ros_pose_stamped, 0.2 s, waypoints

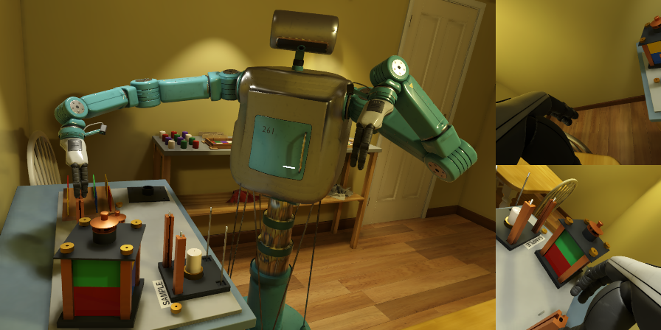R 576 -402 985, 0 1 -100, 64 77 1, 45, tips 15 17 124, 24 76 125, 7 77 125. L 378 285 1188, 0 0 -100, -100 0 0, 96, tips 15 12 123, 21 -106 124, 4 -106 125. Base. Camera 1226 361 1384, -88 -37 -29, -42 90 11
right_pose: {position: {x: 0.5762, y: -0.4023, z: 0.9851}, orientation: {x: -0.342, y: -0.940, z: -0.007, w: 0.001}}
right_gripper: {position: 0.0448}
right_thumb: {thumb_x: 0.0148, thumb_y: 0.0167, thumb_z: 0.1245}
right_index: {index_x: 0.0241, index_y: 0.0764, index_z: 0.1252}
right_middle: {middle_x: 0.0069, middle_y: 0.0765, middle_z: 0.1254}
left_pose: {position: {x: 0.3785, y: 0.2850, z: 1.1880}, orientation: {x: 0.707, y: -0.707, z: 0.000, w: 0.000}}
left_gripper: {position: 0.0960}
left_thumb: {thumb_x: 0.0151, thumb_y: 0.0120, thumb_z: 0.1231}
left_index: {index_x: 0.0212, index_y: -0.1057, index_z: 0.1242}
left_middle: {middle_x: 0.0041, middle_y: -0.1062, middle_z: 0.1253}
base: {forward: 0.0000, left: 0.0000, turn_left: 0.000}

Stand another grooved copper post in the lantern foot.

right_pose: {position: {x: 0.5761, y: -0.4042, z: 0.9774}, orientation: {x: -0.340, y: -0.940, z: -0.003, w: 0.000}}
right_thumb: {thumb_x: 0.0149, thumb_y: 0.0165, thumb_z: 0.1236}
right_index: {index_x: 0.0240, index_y: 0.0765, index_z: 0.1252}
right_middle: {middle_x: 0.0069, middle_y: 0.0762, middle_z: 0.1247}
left_pose: {position: {x: 0.3781, y: 0.2853, z: 1.1873}, orientation: {x: 0.707, y: -0.707, z: 0.000, w: 0.001}}
